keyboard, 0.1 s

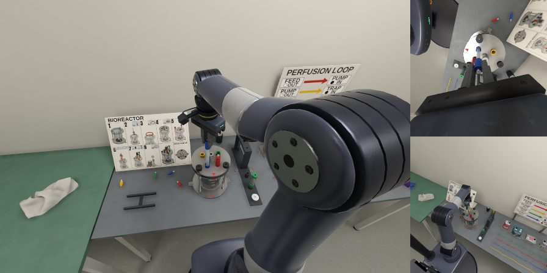R 9 419 413, 0 100 0, -73 0 68, 17. Base. Head -7 44. Camera 763, 0 69 72, 100 0 0

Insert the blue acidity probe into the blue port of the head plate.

> f14 x17
